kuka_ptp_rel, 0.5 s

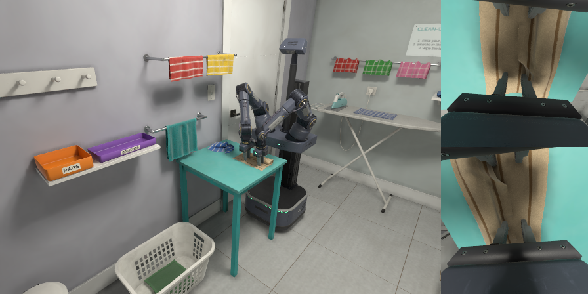R joints -18 59 4 88 -26 51 -48, 464 -20 16, -13 0 -99, 99 -3 -13, 28. L joints -6 53 7 94 -32 49 -54, 464 98 16, -12 0 -99, -99 3 12, 28. Torso joints 443. Base. Camera 1764 925 796, -67 -62 -40, -68 73 1

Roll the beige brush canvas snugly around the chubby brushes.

R: PTP_REL {A1 -0.44, A2 -0.11, A3 -0.66, A4 0.10, A5 -0.98, A6 -1.71, A7 0.59}
R: GRIP(48.1)
L: PTP_REL {A1 -0.44, A2 0.08, A3 -0.52, A4 -0.35, A5 -0.85, A6 -1.15, A7 0.49}
L: GRIP(50.1)
